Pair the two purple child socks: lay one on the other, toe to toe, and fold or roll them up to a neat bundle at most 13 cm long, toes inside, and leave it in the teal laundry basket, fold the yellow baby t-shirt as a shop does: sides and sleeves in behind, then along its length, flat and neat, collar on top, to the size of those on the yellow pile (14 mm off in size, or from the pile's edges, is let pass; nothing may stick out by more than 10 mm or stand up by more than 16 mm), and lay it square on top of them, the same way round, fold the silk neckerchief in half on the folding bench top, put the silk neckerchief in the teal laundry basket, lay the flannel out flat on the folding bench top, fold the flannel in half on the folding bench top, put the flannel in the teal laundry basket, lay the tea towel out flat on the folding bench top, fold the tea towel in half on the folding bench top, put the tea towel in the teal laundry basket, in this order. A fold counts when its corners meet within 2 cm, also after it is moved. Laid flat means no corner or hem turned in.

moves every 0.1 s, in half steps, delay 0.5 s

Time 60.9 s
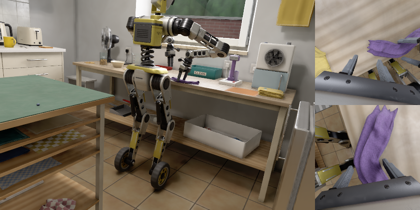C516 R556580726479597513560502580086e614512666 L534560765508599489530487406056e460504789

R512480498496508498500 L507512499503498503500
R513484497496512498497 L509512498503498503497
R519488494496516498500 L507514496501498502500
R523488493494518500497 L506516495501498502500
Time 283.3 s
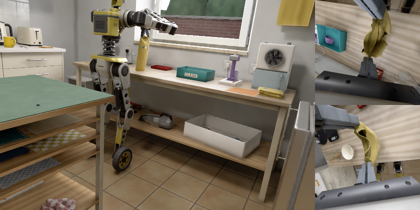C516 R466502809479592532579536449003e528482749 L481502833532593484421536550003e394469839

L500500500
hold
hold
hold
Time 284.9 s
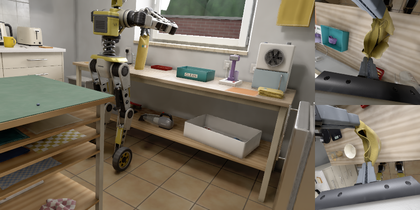C516 R465501809477592533578537451003e528482749 L480501833533593483422537550003e393469840

hold
hold
hold
hold
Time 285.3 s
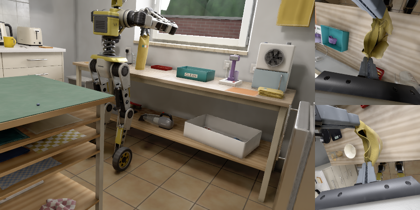C516 R465501809477592533578537451003e528482749 L480501833533593483422537550003e393469840

hold
hold
hold
hold
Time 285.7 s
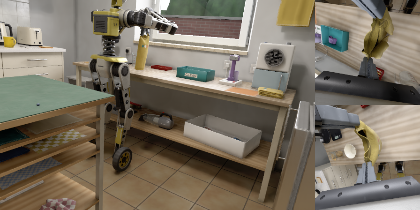C516 R465501809477592533578537451003e528482749 L480501833533593483422537550003e393469840

hold
R500496500498498501500 L498496501500498500500
R503492500497494500500 L498492501500496500500
R504488499496492495500 L497488503502492499500
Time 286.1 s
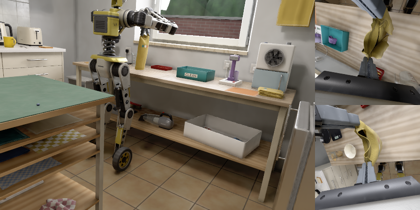C516 R465501809477592533578537451003e528482749 L480501833533593483422537550003e393469840

R506486498496490493500 L494486502500488500500
R505484496496488493500 L494484502499486498500
R506484498495486491500 L493484504499484498500
R509484498495484488500 L493484504500484500500e488486502
R507486496495482488500 L491484502500482500500e486482502
R507486496497482487500e498468504 L491486502500480500500e493490501
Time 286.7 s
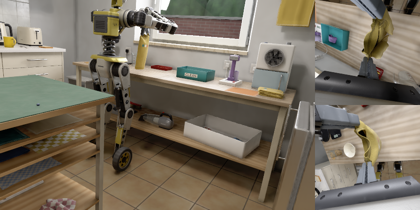C516 R466498808478593529582534454003e527480750 L480498833534593486419537546003e392468840

R509488495498480486500e502456499 L490488503500480500500e486492502
R513486497499478483500e502448496 L488486505499478498500
R513486497496476480500e497448500 L487486503496474498500
R513488497496474477500e494448500 L486490502496472498500
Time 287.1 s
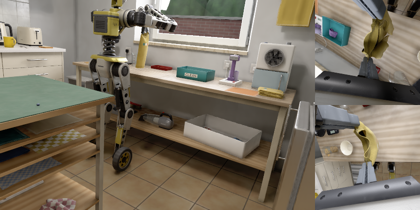C516 R468495808481595525588527462003e526476753 L478495834536593489415537537003e389465840

R514488498496472477500e491454502 L484490500497472500500
R513490497496472480500e493466501 L485490497497470497500
R514490498497470481500e493466498 L484490500497468497500
R514492498500470482500e496464493 L484492500497470497500
